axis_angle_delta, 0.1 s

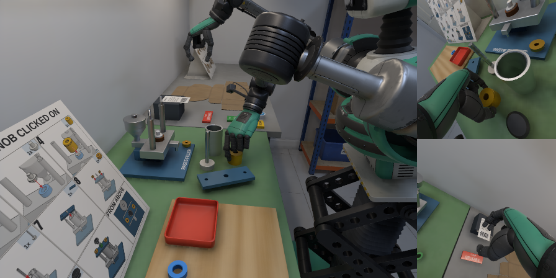R 590 -213 271, 0 0 -100, 100 -5 0, 42, tips 15 18 124, 24 75 125, 6 76 125, -10 40 66, -22 39 59. L 418 12 31, 0 -1 -100, -45 -89 1, 30, tips 14 -16 124, 14 -77 125, 6 -45 62, -10 -43 56, -22 -41 51. Base. Camera 358 685 422, 19 -87 -46, -98 -22 2

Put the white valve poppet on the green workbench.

right position: 0.0 0.0 0.0; rotation: -0.80 0.49 -0.35 0.1; gripper: 4.2; thumb: 0.0 0.0 0.0; index: 0.0 0.0 0.0; middle: 0.0 0.0 0.0; ring: 0.0 0.1 0.0; little: 0.0 0.1 -0.1
left position: 0.1 0.0 2.3; gripper: 3.6; thumb: 0.0 0.4 0.0; index: 0.0 -0.5 0.0; middle: 0.0 0.1 0.6; ring: 0.0 0.2 0.6; little: 0.0 0.1 0.5
base: 0.0 0.0 0.0
